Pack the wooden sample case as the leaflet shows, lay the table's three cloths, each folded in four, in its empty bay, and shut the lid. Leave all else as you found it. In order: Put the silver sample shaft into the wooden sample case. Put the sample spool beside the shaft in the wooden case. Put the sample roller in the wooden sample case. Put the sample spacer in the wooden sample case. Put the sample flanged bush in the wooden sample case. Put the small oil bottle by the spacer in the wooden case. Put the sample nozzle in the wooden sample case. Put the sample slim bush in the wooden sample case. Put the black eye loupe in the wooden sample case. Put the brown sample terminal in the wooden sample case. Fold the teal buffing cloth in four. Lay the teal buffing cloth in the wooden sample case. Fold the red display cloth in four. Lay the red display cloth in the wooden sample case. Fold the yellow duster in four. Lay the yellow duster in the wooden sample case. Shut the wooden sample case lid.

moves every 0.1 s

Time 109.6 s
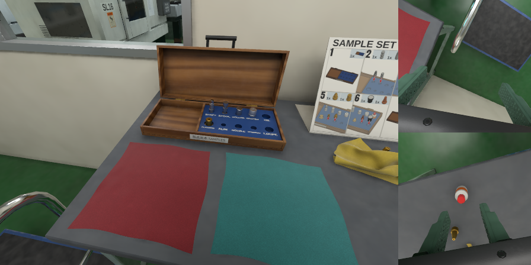C540 R615568258501600504402500519046e645548196 L399535297500600501400500492110e374497226 E495540

R503502493
hold
hold
hold
hold
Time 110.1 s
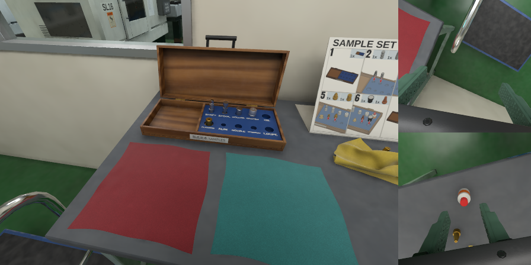C540 R615569257501600504402500519046e644547193 L399535297500600501400500492110e374497226 E495540

R501506501499501500500
R502513503e498493494
R502522504e496488488
R502528504e494482486
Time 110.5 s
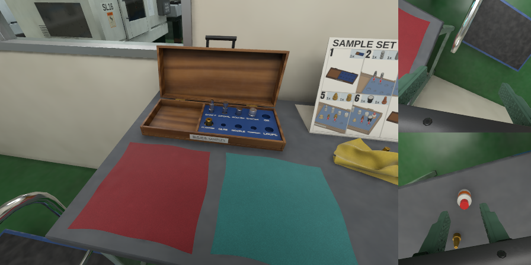C540 R616576259500600503402500520046e643545190 L399535297499600501400500492110e374497226 E495540

R501532502e494485487
R501531501500499499500e496491491
R501524501
R500517500
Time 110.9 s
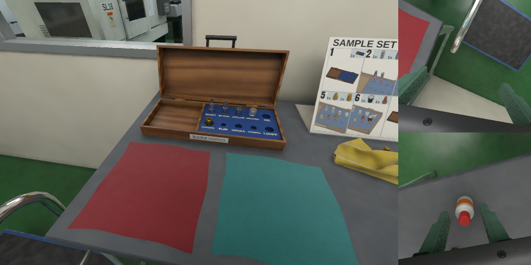C540 R616587259501600503402501520046e642540186 L399535297500600501400500492110e374497226 E495540

hold
R500502499
R500500500
hold
hold
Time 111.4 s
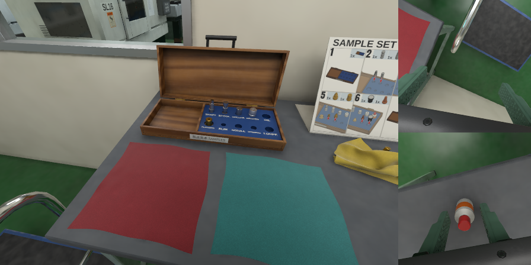C540 R616589259501600503402500520046e642540186 L399535297500600501400500492110e374497226 E495540

hold
R500500500500500500496
hold
R500500500500500500496
hold
